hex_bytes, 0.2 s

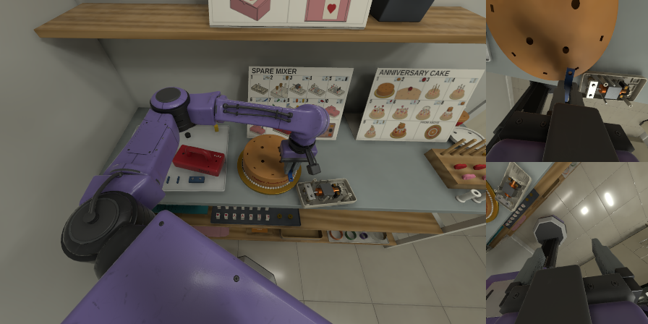R 424 249 13, 0 100 0, 86 0 -52, 94. L 158 498 317, -1 100 -1, 100 1 1, 13. Base. Head 31 55. Camera 624, 0 82 57, 100 0 0

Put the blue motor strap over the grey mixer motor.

80080080080080080000074EA588068018187A1FFF800800800800800
